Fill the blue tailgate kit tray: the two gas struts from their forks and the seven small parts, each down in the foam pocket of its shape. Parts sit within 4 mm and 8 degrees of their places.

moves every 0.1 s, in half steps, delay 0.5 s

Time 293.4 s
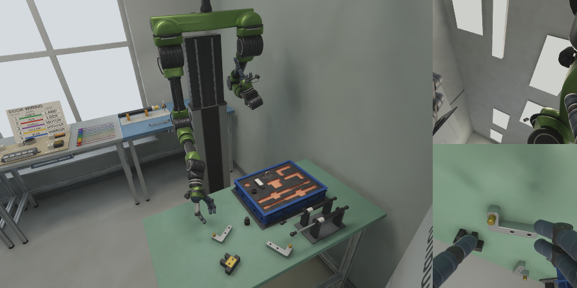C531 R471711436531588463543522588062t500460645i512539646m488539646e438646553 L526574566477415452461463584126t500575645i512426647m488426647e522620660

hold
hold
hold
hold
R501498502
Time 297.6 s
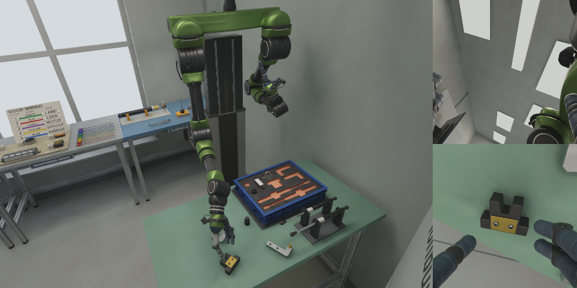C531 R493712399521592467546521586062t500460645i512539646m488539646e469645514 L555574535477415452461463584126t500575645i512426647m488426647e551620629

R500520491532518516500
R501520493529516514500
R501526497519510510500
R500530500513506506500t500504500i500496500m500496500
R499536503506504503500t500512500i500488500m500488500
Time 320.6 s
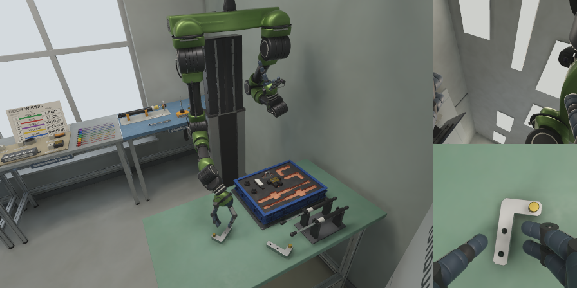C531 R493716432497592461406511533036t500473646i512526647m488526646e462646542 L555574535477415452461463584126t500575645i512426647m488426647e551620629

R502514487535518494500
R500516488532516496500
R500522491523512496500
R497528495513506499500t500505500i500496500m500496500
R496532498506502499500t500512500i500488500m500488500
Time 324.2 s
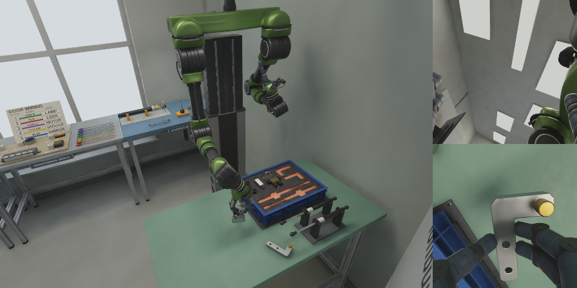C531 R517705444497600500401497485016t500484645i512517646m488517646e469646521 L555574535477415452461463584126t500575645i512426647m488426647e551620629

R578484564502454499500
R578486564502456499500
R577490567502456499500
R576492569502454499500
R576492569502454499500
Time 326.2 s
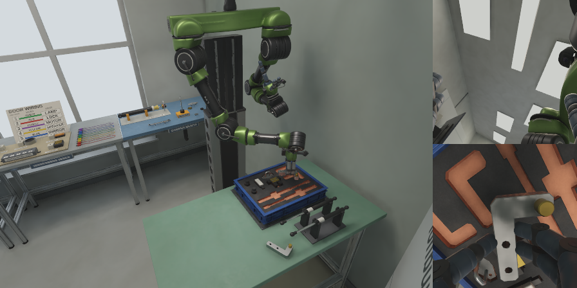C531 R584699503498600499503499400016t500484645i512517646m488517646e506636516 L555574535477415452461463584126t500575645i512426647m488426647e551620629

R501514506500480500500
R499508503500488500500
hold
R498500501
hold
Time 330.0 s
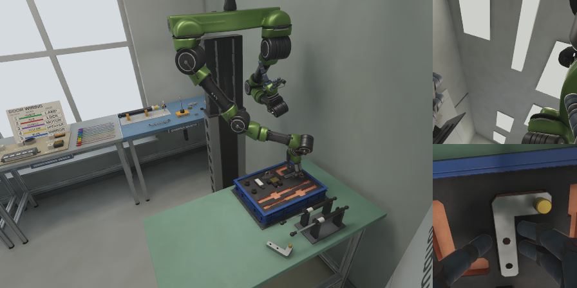C531 R591709513502600498542498409029t500477645i512523646m488522646e517630517 L556574535477415452461463584126t500575645i512426647m488426647e551620629

R503476464467498470500
R501480458467498470500
R500482452465500471500
R501484444464500472500
R501484437465502474500
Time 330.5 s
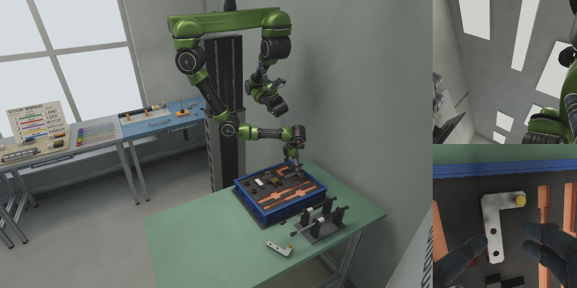C531 R592702509521595478541471413037t500473646i512526647m488526647e503638523 L555574535477415452461463584126t500575645i512426647m488426647e551620629

R506486421464502477500
R509490407461504481500
R517494393466506489500
R522496386473508497500
R528500380480510505500
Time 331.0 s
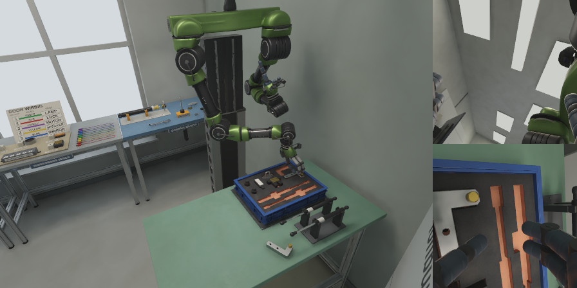C531 R593698497541579454532441426037t500473646i512526647m488527647e491642525 L555574535477415452461463584126t500575645i512426647m488426647e551620629

R527508381487510510500
R523514395494510513500
R517520412498508513500
R508524442499506510500
R503524464499504507500
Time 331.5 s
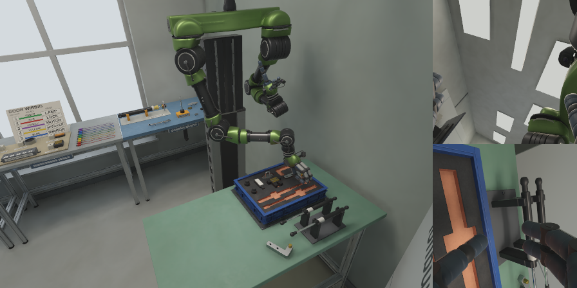C531 R598696472543563435524423441037t500473646i512526647m488527647e495641521 L555574535477415452461463584126t500575645i512426647m488426647e551620629

R500514484
R497506495
R497500499
hold
hold
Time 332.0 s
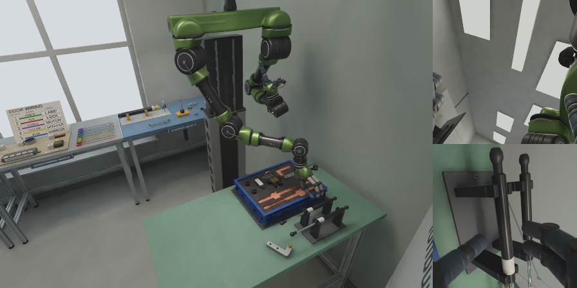C531 R602701454534564431527423442037t500473646i512526647m488527647e509634513 L556574535477415452461463584126t500575645i512426647m488426647e551620629

R503506494
R505512485
R509518479
R509518479t500505500i500496500m500496500
R507518480t500512500i500488500m500488500
R506514483t500512500i500488500
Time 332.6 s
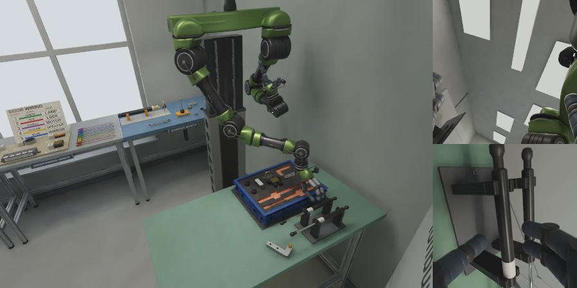C531 R602702452533564431527423442037t500473646i512526647m488527647e510633512 L555574535477415452461463584126t500575645i512426647m488426647e551620629

Rt500502500i500495500m500495500
R500502496t500509497i500493498m500493498
Rt500520490i500486494m500486494
Rt500530484i500478490m500478490
Rt500528484i500477489m500477489
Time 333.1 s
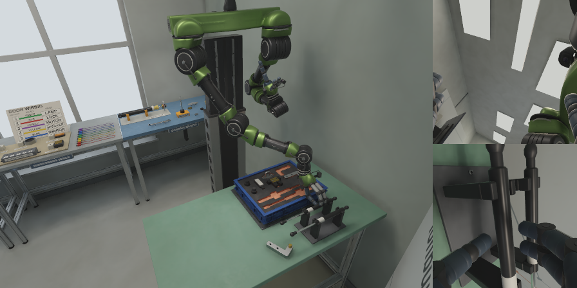C531 R604707448533564431527423442019t500482646i512518647m488518647e515628508 L556574535477415452461463584126t500575645i512426647m488426647e551620629

Ri500476489m500476489
Rt500527485
Ri500475488
hold
R498494501
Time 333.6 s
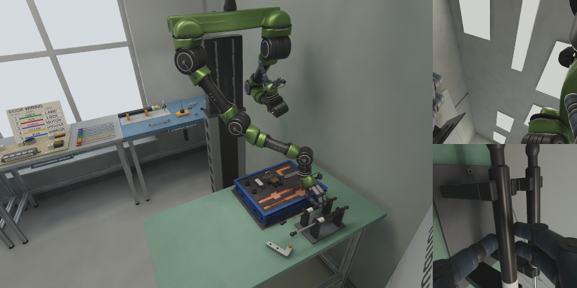C531 R604708447533564431527423442012t500486644i512516646m488516646e516628508 L556574535477415452461463584126t500575645i512426647m488426647e551620629

R498478501
R498460501500502500500
R497450499504508500500
R496448500512514500500
R496454500520524498500
R495462503524530498500
R493470504529532498500
R492476507530532497500
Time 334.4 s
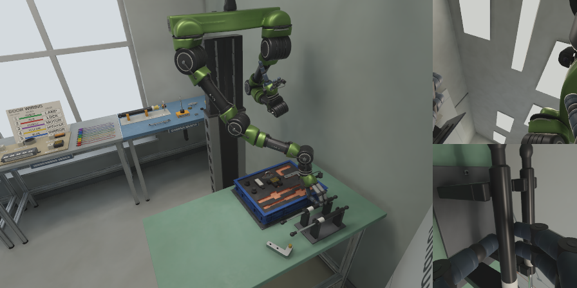C531 R604703447533565431527424441012t500486644i512516646m488515646e515629508 L556574535477415452461463584126t500575645i512426647m488426647e551620629

R492478509532534496500
R490482515531534494500
R488482516531532494500
R488484516531532494500
R488486516531532494500
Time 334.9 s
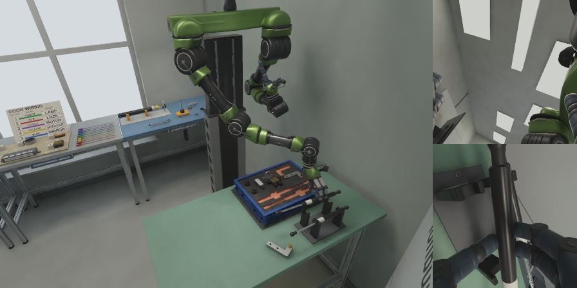C531 R603695447520576438512435425012t500486644i512516646m488515646e517626505 L556574535477415452461463584126t500575645i512426647m488426647e551620629

R487486517530532492500
R487488517531532489500m500475488
R488488516531532489500
R488490516531532489500
R488490516530530488500
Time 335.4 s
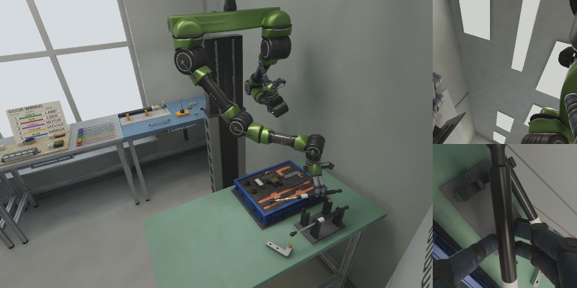C531 R601692451510589455488456411012t500486644i512516646m488515646e518624501 L556574535477415452461463584126t500575645i512426647m488426647e551620629

R487494517529530486500
R487496517528532484500
R488496519528532484500
R488496516529532481500
R488500516528532480500
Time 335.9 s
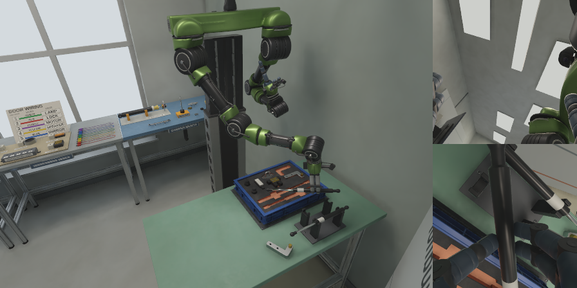C531 R599690455508597475462480410012t500486644i512516646m488515646e514626498 L555574535477415452461463584126t500575645i512426647m488426647e551620629

R488502516526532481500
R488504519523532480500
R488506519522532478500
R485508518521532476500
R485510518520532475500
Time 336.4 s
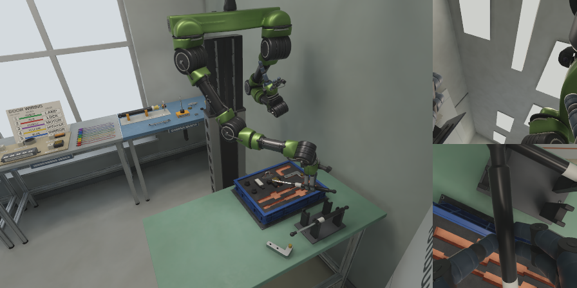C531 R597689459517598494439506421012t500486644i512515646m488515646e506631499 L555574535477415452461463584126t500575645i512426647m488426647e551620629

R483512519518534476500
R483514519517534474500
R482516522516534475500
R480516521514536476500
R480516521512538477500
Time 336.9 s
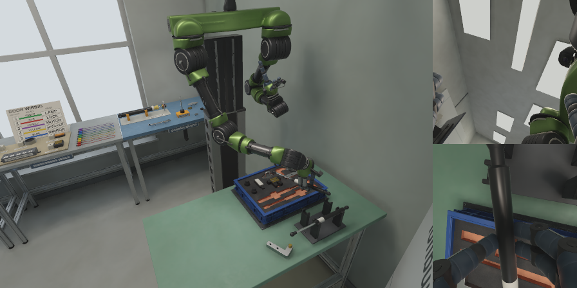C531 R595691463534594506425531442012t500486644i512515646m488515646e495638505 L555574535477415452461463584126t500575645i512426647m488426647e551620629

R478516522510538478500t500526486m500475487
R476514523510538478500
R476512523509540479500
R474510519508542482500
R473508518507542484500
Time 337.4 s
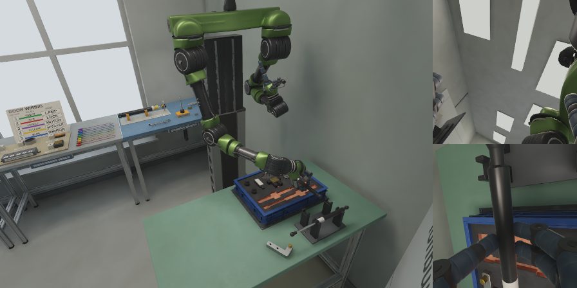C531 R592695467553585505420552469012t500486644i512515646m488516646e482643515 L555574535477415452461463584126t500575645i512426647m488426647e551620629

R470508517509542488500
R468508513509544492500
R467506510511544499500
R466504508512544500500
R466502508513544502500
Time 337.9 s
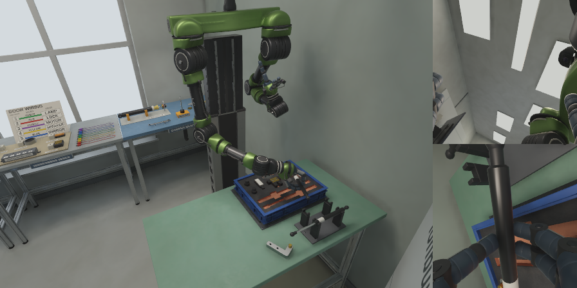C531 R587698471566575492425566498012t500486644i512515646m488516646e470646527 L555574535477415452461463584126t500575645i512426647m488426647e551620629

R466504508513542506500
R465504506514542508500
R464504502516540512500
R463504500517540513500
R463506500521538516500
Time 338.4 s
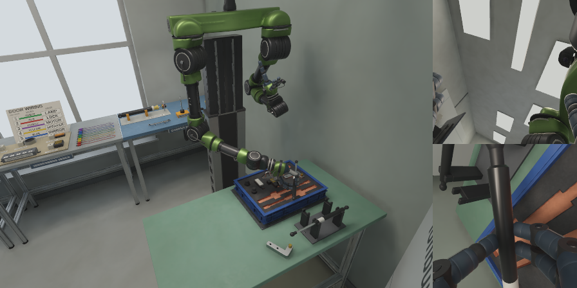C531 R580699473563574476432567529012t500486644i512515646m488516646e460646533 L555574535477415452461463584126t500575645i512426647m488426647e551620629

R466508501523534519500
R468510500526530522500
R469510499527528524500
R470512501528526525500
R473514501531522526500
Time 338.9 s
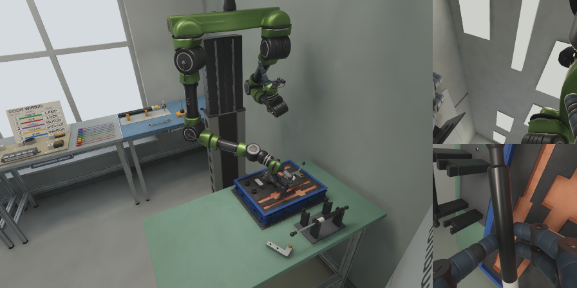C531 R571701474545583467442555560012t500486644i512515646m488515646e457646533 L555574535477415452461463584126t500575645i512426647m488426647e551620629

R478514501531518526500
R481514499530516524500
R488514500528514521500
R491512500523510517500
R496508500517508513500t500525487i500474487m500474486
